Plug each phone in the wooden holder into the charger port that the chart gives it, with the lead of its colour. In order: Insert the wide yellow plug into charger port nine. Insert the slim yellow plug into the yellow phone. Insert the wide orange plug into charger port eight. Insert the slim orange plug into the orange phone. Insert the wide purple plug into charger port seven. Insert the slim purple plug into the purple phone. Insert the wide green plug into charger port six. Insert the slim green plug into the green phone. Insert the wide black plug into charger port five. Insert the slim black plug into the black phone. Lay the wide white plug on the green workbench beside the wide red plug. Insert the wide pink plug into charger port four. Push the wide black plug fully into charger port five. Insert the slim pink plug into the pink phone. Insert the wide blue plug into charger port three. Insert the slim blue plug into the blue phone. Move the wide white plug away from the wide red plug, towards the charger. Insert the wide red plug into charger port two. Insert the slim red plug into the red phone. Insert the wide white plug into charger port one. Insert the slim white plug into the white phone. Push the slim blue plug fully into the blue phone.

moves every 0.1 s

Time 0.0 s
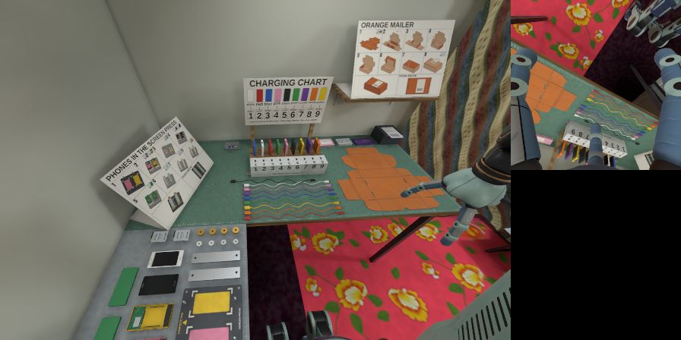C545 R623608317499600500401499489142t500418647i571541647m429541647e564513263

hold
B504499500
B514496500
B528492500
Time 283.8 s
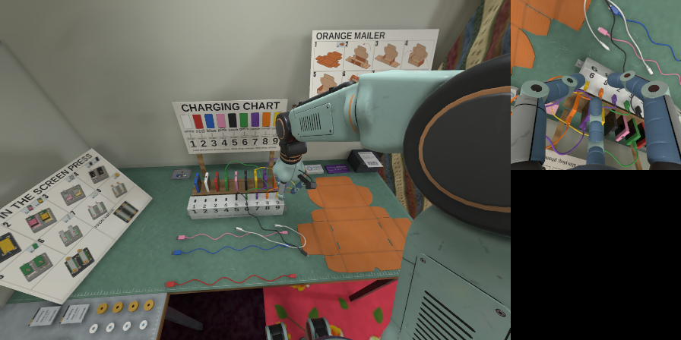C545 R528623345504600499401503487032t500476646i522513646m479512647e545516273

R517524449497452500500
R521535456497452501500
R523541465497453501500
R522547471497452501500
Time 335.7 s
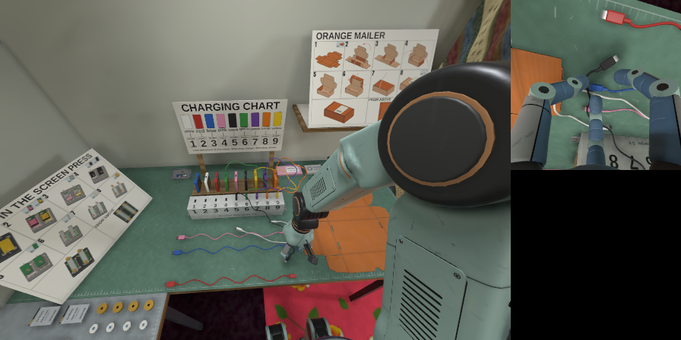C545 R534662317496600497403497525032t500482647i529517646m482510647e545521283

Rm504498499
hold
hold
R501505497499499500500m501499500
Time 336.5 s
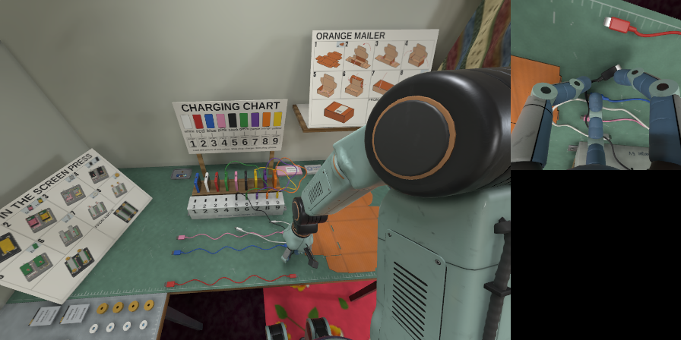C545 R534667315496600496403497523027t500485646i529517646m487508647e544524287

R498511501500500500500
R499507500
R499503498
R499503497
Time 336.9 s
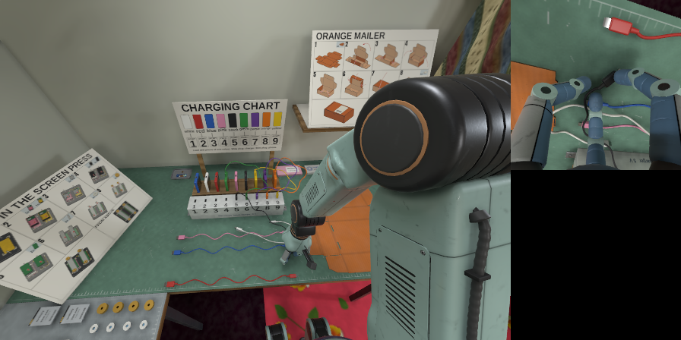C545 R534670315496600496403498523027t500485646i530517646m487508647e543526290

R499502498
hold
hold
hold
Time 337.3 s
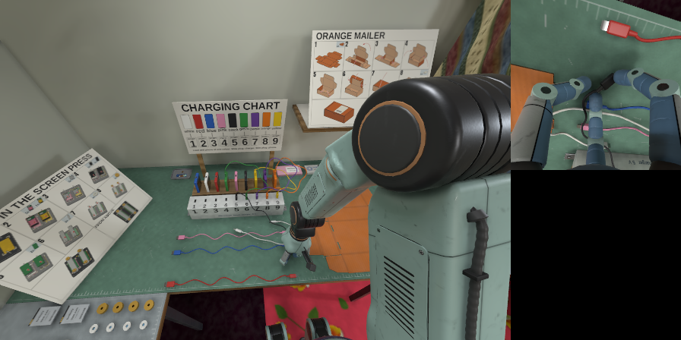C545 R533670314497600496403498523026t500485646i529517646m487507647e543526290

R499501500
hold
Ri500500501
R500501499m500501500
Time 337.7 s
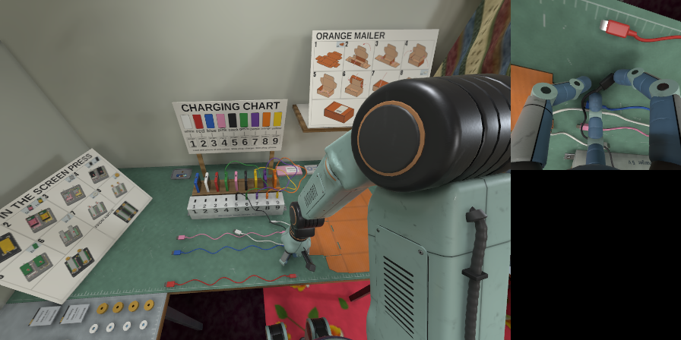C545 R533671314497600496403498523026t500485646i529516646m487507647e542526290

hold
Rm500502499
Rm501500500
Rt500504500m504498500
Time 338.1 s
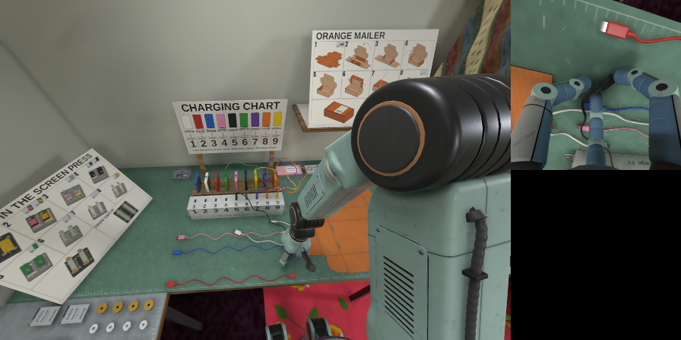C545 R533671314497600496403498523026t500485646i529517647m487508646e542526290

R499501499m503498500
R498501498t500504500m504497500
R498500497t500504500m504497500
R497500497t500504500m504498500
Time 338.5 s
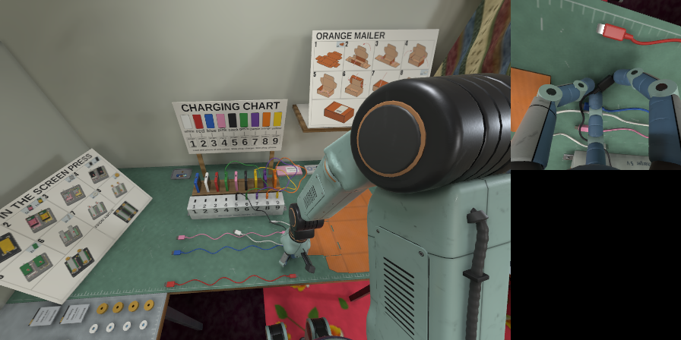C545 R532671313497600496403498523020t500490647i529517647m491505647e542526289

Rt500504500m504498500
R498500498t500505500m500501500
R498500498t500505500
R499498498t500504498i494497499m506496497
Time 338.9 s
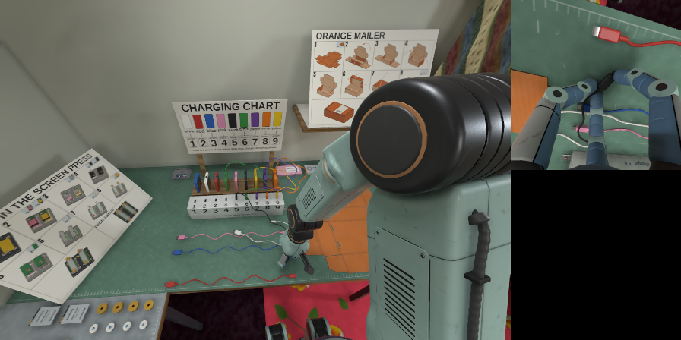C545 R532670312497600496403498523018t500494647i529517647m491507647e542525289

R499496499t500507495i488493496m512492493
R500494500t500509494i486492495m515490491
R500491500t500505497i494497498m509493495
R500488500t500505498i494496498m507494496
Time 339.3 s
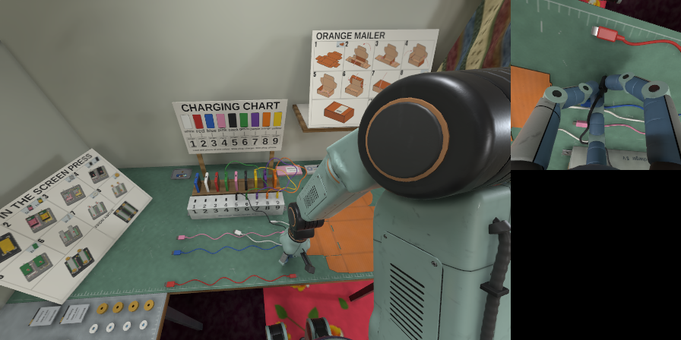C545 R532668312497600496403498523005t500496645i519511644m496504645e542524286

R500485500t500503499i500500501m506494497
R500488500i502501501m505495497
Ri501501500
Rt500505498m507494496
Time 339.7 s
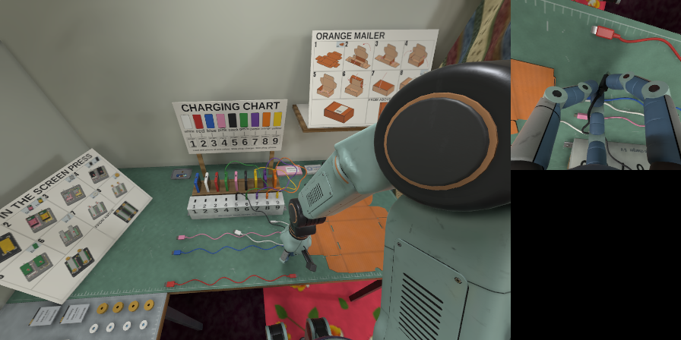C545 R532663312497600496403498523007t500495646i520512644m495505647e543521282

hold
Rt500504500i500500502m503496500
Rt500501500m501497499
R500498500m501497499
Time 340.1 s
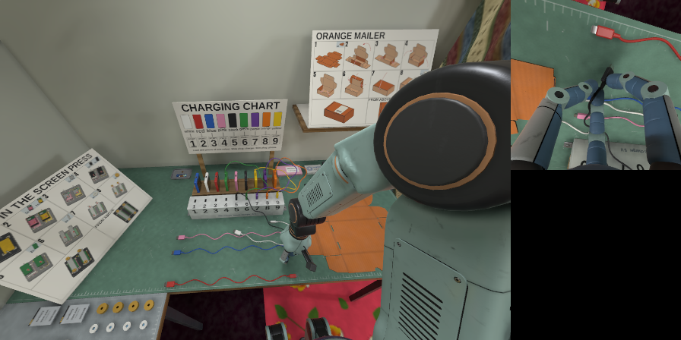C545 R532663312497600496403498523008t500494647i520512646m495506648e543521282

R500496500t500506499i498498501m505494498
R499489500500501499500t500506499i497498500
R495479499501504498500i496498500
R487471503501508495500i496498500
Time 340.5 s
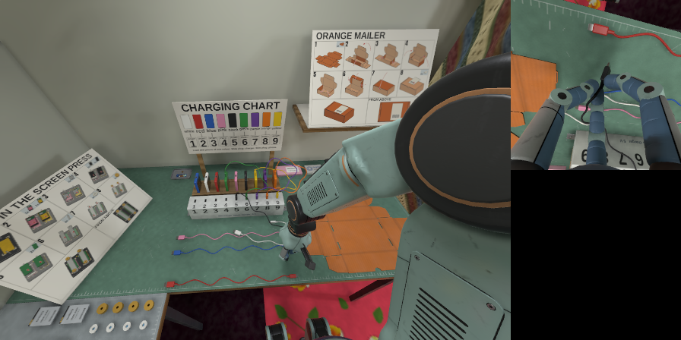C545 R530656312499600497404500527005t500496648i517510646m495505649e544518277

R477466514502512492500i496498500
R470464526503515490500i496497500
R468465530504517489500i496497500
R467466532504517489500t500512493i490494494m515490490
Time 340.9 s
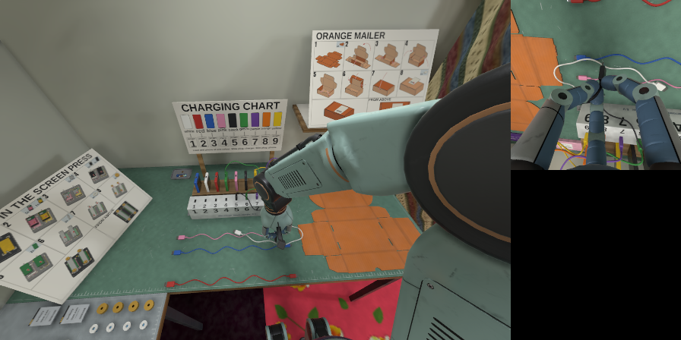C545 R518641323514599500413512548001t500496648i514508647m495504649e541516271

R467467533505517490500t500522486i478487485m527483478
R467471536506517490500t500530478i469482474m536477464
R468478539507516490500
R469486544508516490500i471485477
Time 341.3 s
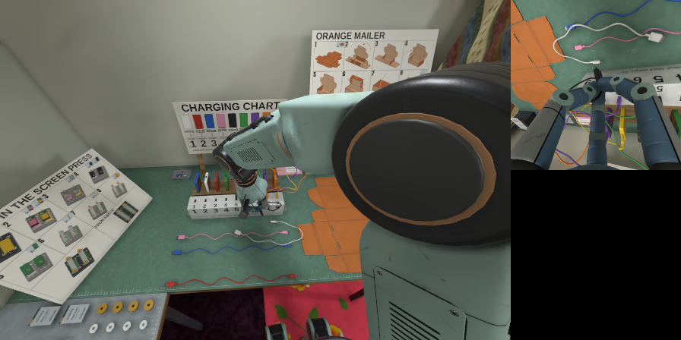C545 R504629340530595504430519569000t500500646i511505645m497506648e532521278

R470493549508516490500
R475498552507513492500
R482501553505508495500
R488503553
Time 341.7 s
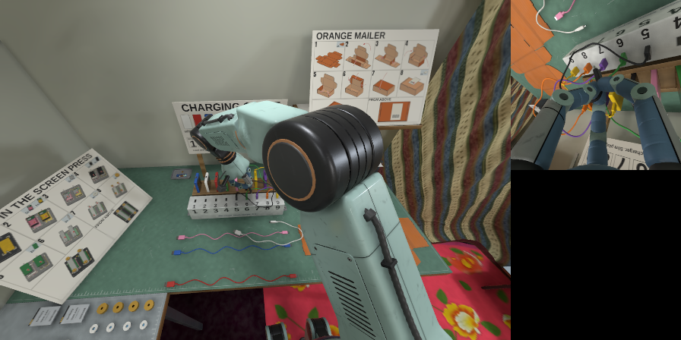C545 R495627362541591506445519581000t500500646i511505645m497508649e519535293

R494504549502501499500
R497505544
R498505538
R499507531
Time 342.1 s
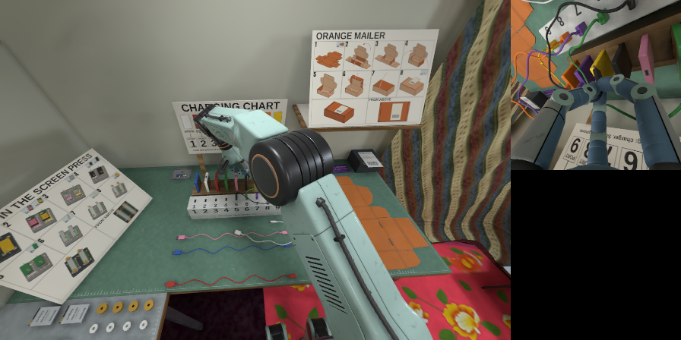C545 R494628380541591506446519582000t500500646i511505645m497508649e514550304

R500508522
R500508513t500525482i473486480m533475467
R500504505t500523484i476488483m531476471
R500501501t500520487i479490486m527478476
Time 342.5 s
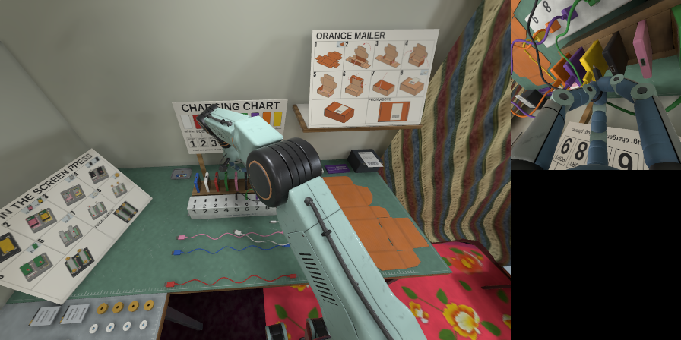C545 R494631385541591507446519582000t500500646i512504645m498507649e513558308

hold
hold
hold
R500499500505501505500
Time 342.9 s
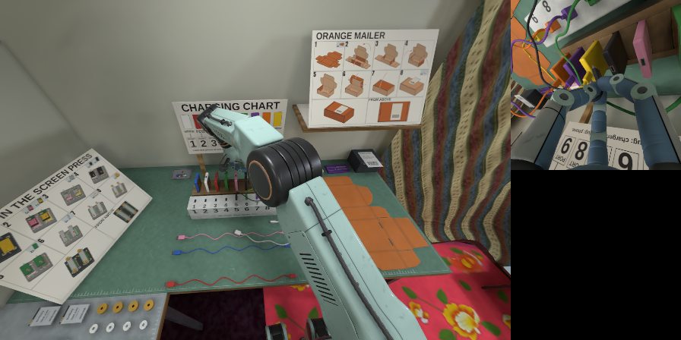C545 R493631385540591508445517582000t500500646i512504645m497508649e513557308

R500497499510502510500
R501496497513502512500t500520486i477490485m528477474
R501497498513502513500t500522484i474489482m530476470
R501498498512502513500t500525482i472487479m533474466
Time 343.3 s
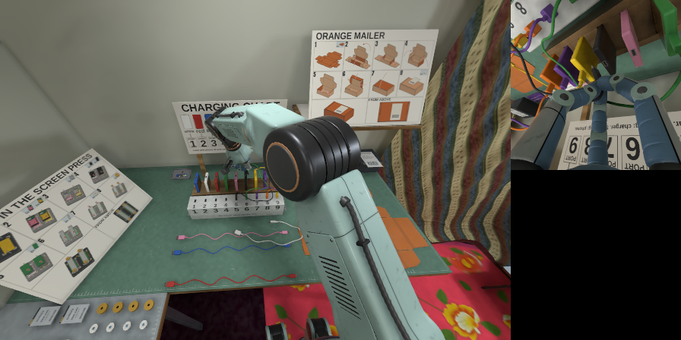C545 R493630385527594522447495585000t500501646i512504645m498508649e519543301

R501498498512503512500t500526481i470486477m534473464
R501498498512503512500
R501499498513502512500t500523483i473488480m531474468
R500500497513502512500t500522483i471490479m530473467
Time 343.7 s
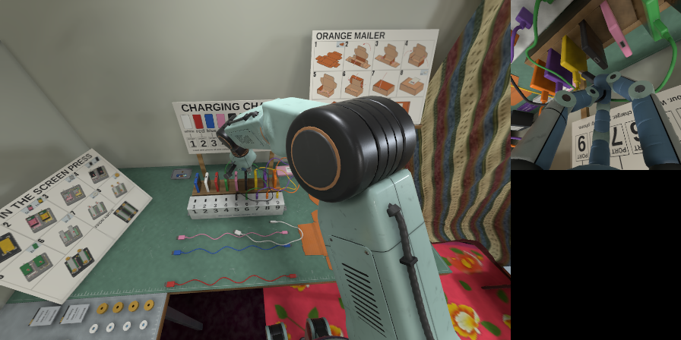C545 R493630385511591539454470583003t500504644i513499644m503511647e526533294

R500500497511502511500t500519485i472492481m527472470
R500500498507501507500t500514490i478496487m520474479
Rt500509494i485501493m513477486
R500501501500500501500t500507496i486502494m511477488
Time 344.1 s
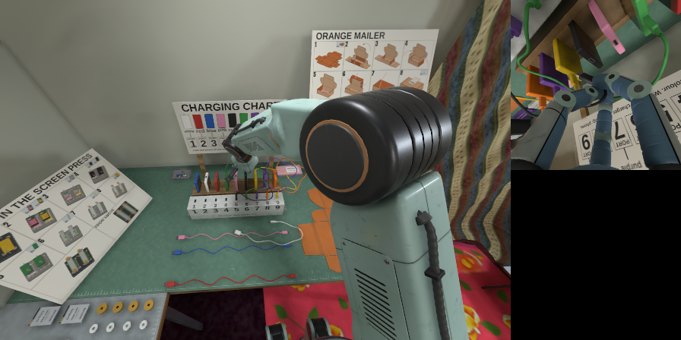C545 R493630384502587549459456580005t500505644i512497644m505513647e529529290

hold
R500500500t500508495
hold
hold
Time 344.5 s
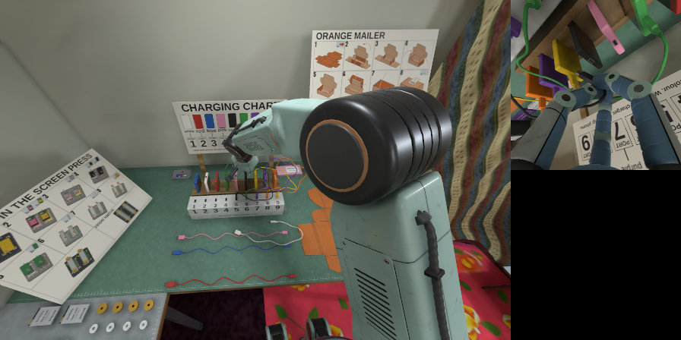C545 R493630384502587549459456580004t500504645i513497644m505513647e529529290

R500499498
R498494488t500507496i487503495m510479489
R497489474t500506496i489504496m509479490
R500489458497500503500t500505497i490504497m508480491
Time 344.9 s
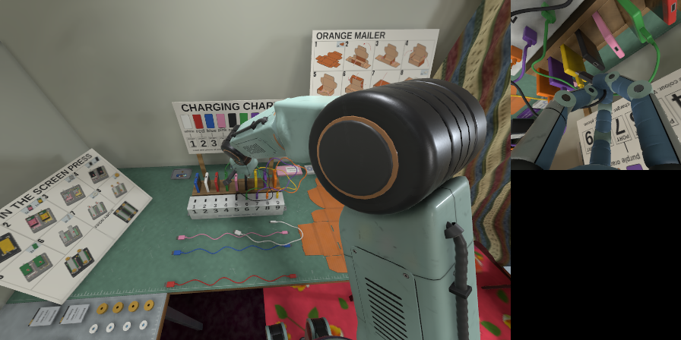C545 R492627376502587549459456580004t500504645i513497644m504513647e530526286

R504493448493500506500i491505497m507480491
R510500444487500510500t500506496i489504496m509480490
R516507445482500513500t500508495i487503495m511479488
R523515450480500514500t500509494i485501494m512478487
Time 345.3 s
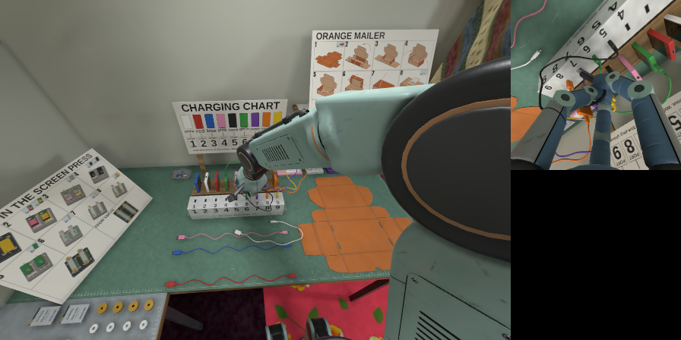C545 R497628352487594531466467588003t500503645i513498644m504513647e539517274

R528521454479500514500t500511493i484500492m514477485
R531525457479501514500t500512492i483499491m515477484
R532528459479501514500i482499491m515476484
R531533461478500513500
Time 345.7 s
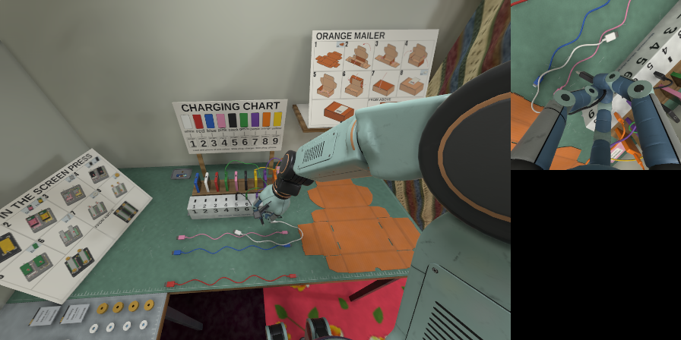C545 R510639332467594502472488595003t500503645i513498644m506512646e545516273

R528537466479500512500m514477485
R525543470480500511500
R521547473482500509500m513477485
R515544482489500505500t500508495i488503495m508480490
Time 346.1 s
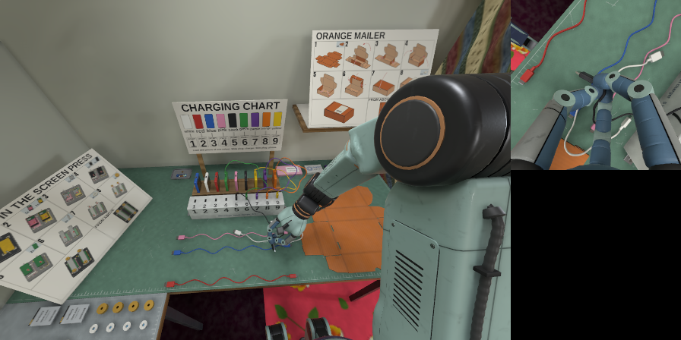C545 R519658319453585477472510596003t500503645i513497644m506512646e549525290

R509539489t500504498i492506498m503483494
R504530494t500505497i490504497m505482493
R501520498i491505498m504483494
R500510500t500504498i492505498m503483495
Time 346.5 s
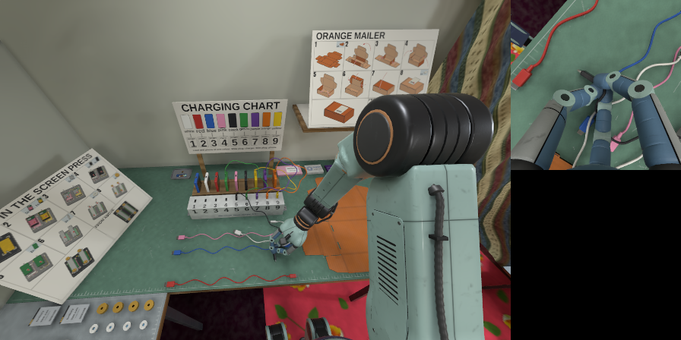C545 R521669316453585476472512595003t500503645i513498644m506512646e550534301

R500503500
Rm503483494
hold
hold
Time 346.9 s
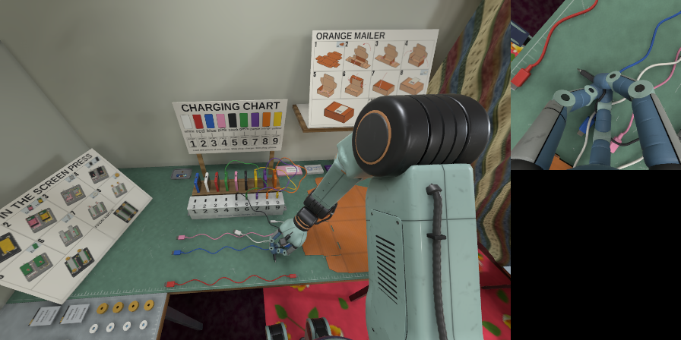C545 R521669317453585476472511595003t500502645i513498644m507511646e550535301

hold
Ri493503498m504486495
Rt500501499i495504499m501488496
Rt500489501i501507501m490494499
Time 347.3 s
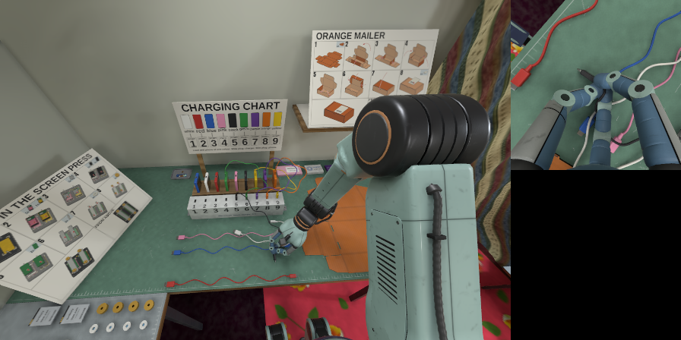C545 R521669317453585476472511595002t500501645i513498644m506511646e550535301

Rt500482501i507511502m478501501
Rt500479501i509512502m475504501
Rt500478501i509512503m475504501
Rt500485500i504506501m480504500
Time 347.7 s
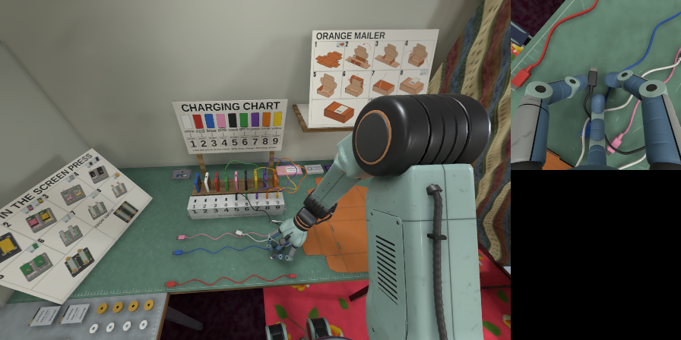C545 R521669317453585476472511595027t500477647i522510646m486511645e550534301

Rt500494500i500503500m483503500
Rt500501500i499501500m484503501
R500501501501500499500m485503503
R500501501502499496500m485504504
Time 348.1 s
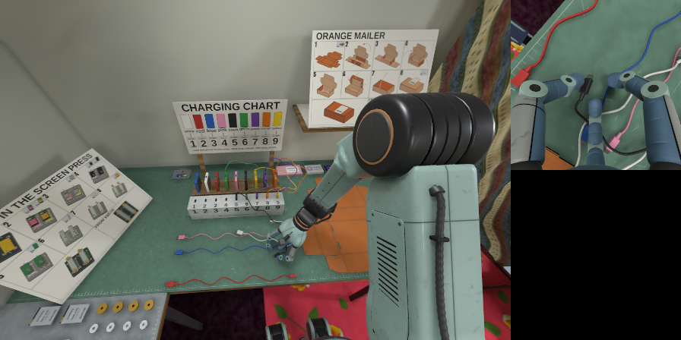C545 R520669317455586477472510595033t500475646i521512646m479511644e549534301

R499500500504498492500m486504504
R497499500507496487500m488504504
R496499500509495484500m490504504
R495498500511495482500m493504504
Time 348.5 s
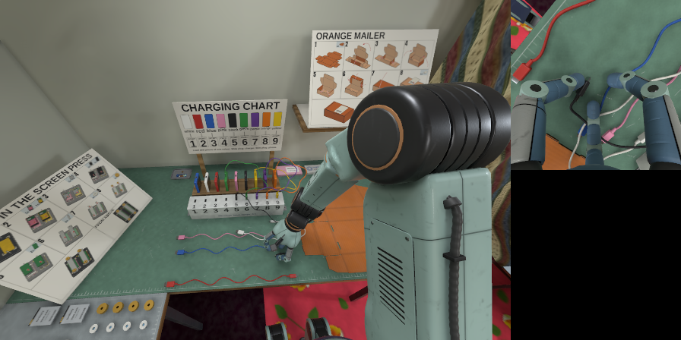C545 R520669317475596485468506594037t500475646i521512646m471512647e544529295

R495497500511495482500m496504503
R495497500510495483500m503501500
R496498500508496487500m509498498
R497499500506498491500m510497498
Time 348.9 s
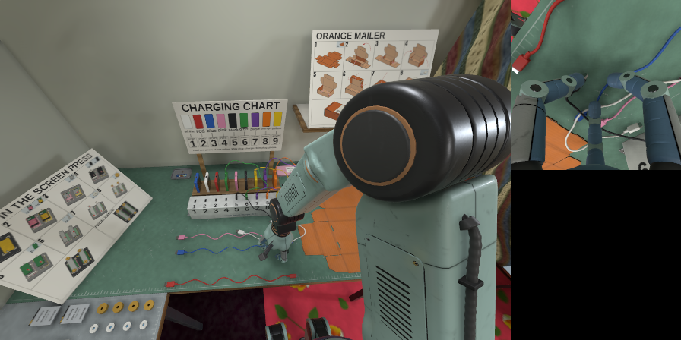C545 R519668317497600498462501593037t500475646i521512646m473514648e537525288

R499499500504499495500
hold
hold
R500500501
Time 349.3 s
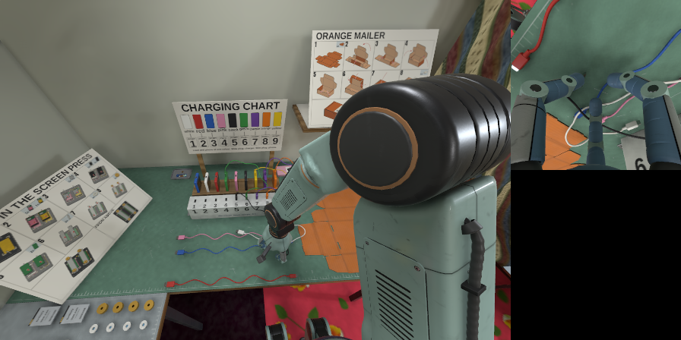C545 R519667317500600500462500592033t500475646i521512646m478512647e535525287

hold
R500500500
R500496500500498500500
R501489500500494500500
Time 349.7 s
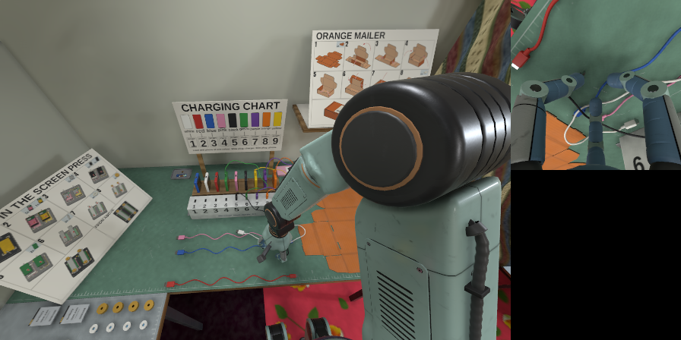C545 R519666317500600500459500591033t500475646i521512646m478512647e536525286

R503487501499483500500
R506491503499470501500
R508495505499463501500
R509498505499461501500
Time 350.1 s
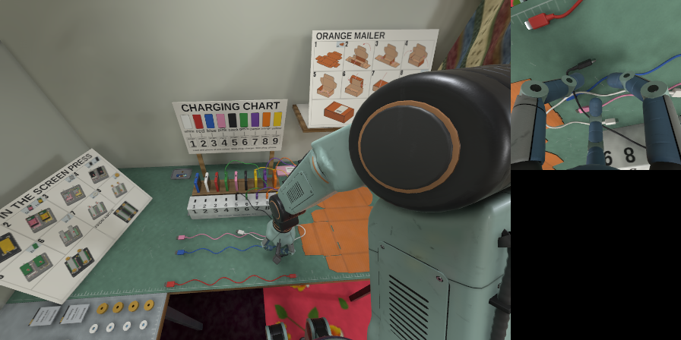C545 R521662319499600499423500564033t500475646i521512646m478512647e538522283

R508499505499465501500
R507499504499470501500
R506500503499477501500
R504500502500483501500
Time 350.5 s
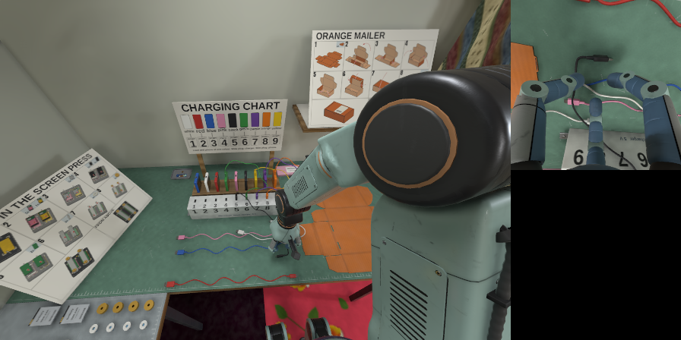C545 R524662320497600496404499528033t500475646i521512646m478512647e540523284

R502500501500490501500
hold
hold
Rt500502500i503502500
Rt500504501i504502500m503498501
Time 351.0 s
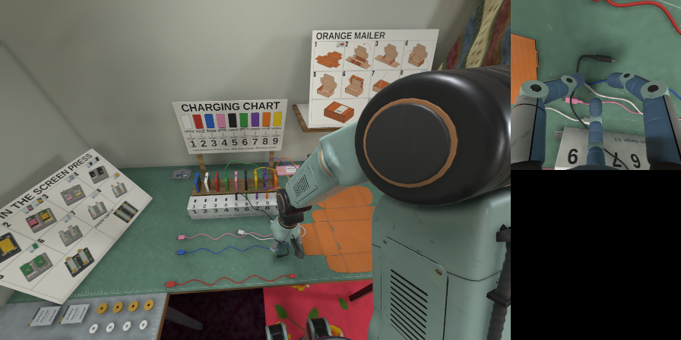C545 R525662320497600496402498522033t500476646i522512647m478512647e540523285

Ri504502500
Rt500505501i504502500m503498501
Rt500506499i504503500m505498499
Rt500505499i504503500m505497499
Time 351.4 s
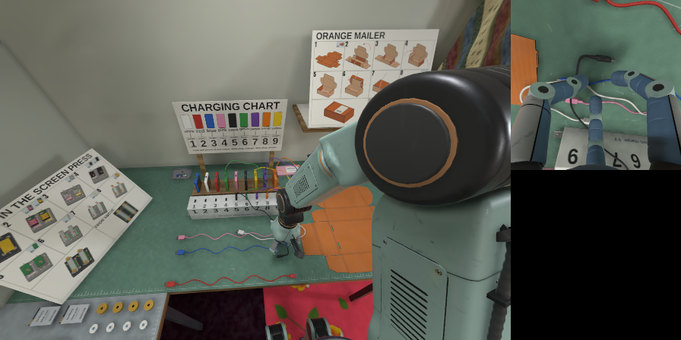C545 R525662320497600496403498522030t500482647i526515647m482510648e540523285

Ri503502500m505497499
Rm503498499
hold
hold
